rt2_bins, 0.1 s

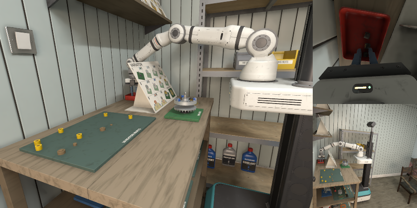R 783 -123 874, 0 0 -100, -97 -25 0, 21. Base. Camera 200 888 1117, 37 -89 -26, -93 -38 -2

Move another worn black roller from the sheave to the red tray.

0 128 128 134 128 128 128 205 128 128 128
